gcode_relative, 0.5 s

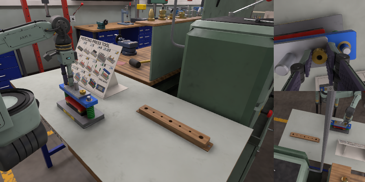R 515 288 146, 0 0 -100, 17 99 0, 23. Base. Camera 198 -429 485, 65 60 -47, 68 -73 2

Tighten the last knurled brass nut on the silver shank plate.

G91 G1 X-0.5 Y0.1 Z0.2 A-0.1 B-0.1 C-59.2 S0.0
